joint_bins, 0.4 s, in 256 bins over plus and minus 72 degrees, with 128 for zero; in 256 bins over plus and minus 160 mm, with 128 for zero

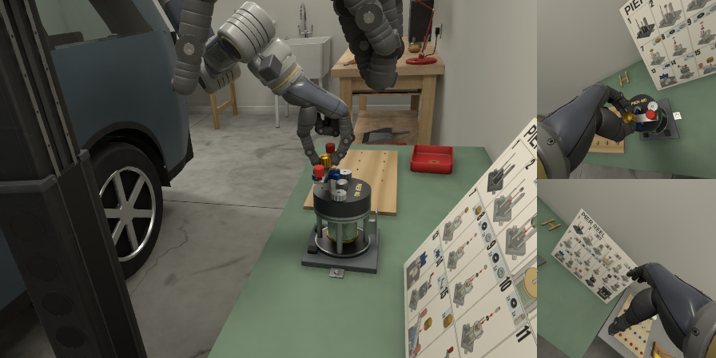R joints 92 49 -53 121 61 -100 1, 369 -394 1248, 0 0 -100, 100 0 0, 96, tips 15 -12 123, 21 106 124, 4 106 125, -13 107 122, -28 104 102. L joints 12 22 -73 98 -13 -90 68, 413 -14 1036, 0 0 -100, -99 -12 0, 17, tips 16 -30 124, 24 -62 125, 6 -62 125, -10 -40 62, -21 -39 56. Torso joints 817. Base. Camera 387 -644 1288, -11 90 -42, 99 8 -8

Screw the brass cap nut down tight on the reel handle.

128 128 128 127 128 128 128 255 128 128 128 128 128 128 128 128 128 128 128 128 128 128 128 172 142 103 132 189 171 38 5 128 125 127 128 130 128 128 130 128 128 128 126 128 128 126 127 128 128 128
